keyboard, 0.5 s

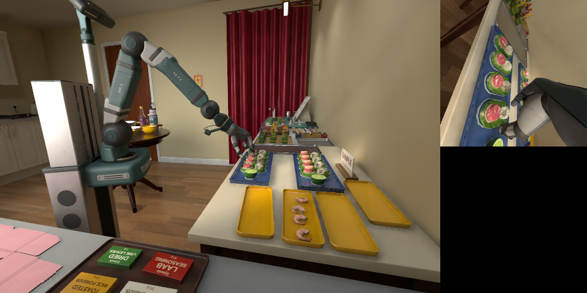R 102 240 850, 28 87 -42, 83 0 56, 26, tips 15 18 125, 15 75 126, 6 44 72. Base. Camera 314, -1 23 97, 100 4 0

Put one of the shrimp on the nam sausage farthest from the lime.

> r3 w1 x1
